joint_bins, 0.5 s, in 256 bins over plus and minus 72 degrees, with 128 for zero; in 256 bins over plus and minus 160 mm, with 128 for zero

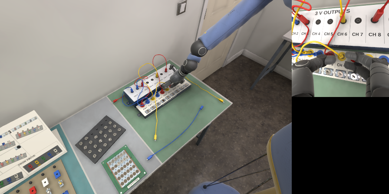R joints 70 91 -114 116 -24 -31 -131, 527 -643 71, 43 -11 -89, -61 -77 -20, 21, tips 0 -23 159, 15 21 160, -15 21 160. Torso joints 884. Base. Camera 494 119 921, 15 -60 -79, -98 -20 -4

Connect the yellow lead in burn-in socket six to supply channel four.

131 135 120 137 145 123 105 35 128 128 128 128 128 128 128 128 128 128 128 128 128
